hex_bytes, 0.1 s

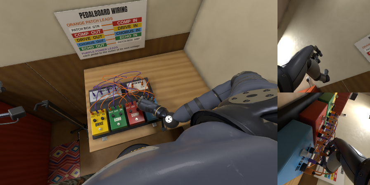R 29 638 329, -9 39 92, -100 -1 -9, 1, tips 15 34 106, 19 56 108, 6 45 63, -10 43 55, -22 42 51. L -458 300 239, -37 50 78, 21 86 -45, 33, tips 15 -13 110, 15 -80 110, 7 -43 74, -10 -40 66, -21 -39 60. Base. Head -25 61. Camera 738, 0 87 49, 100 0 0

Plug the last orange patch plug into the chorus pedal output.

8097FE811800800800FFF800800800800800800800800800800800800800800800800800800800800800A53800800800800800800800800800800800800800800800800800800800800
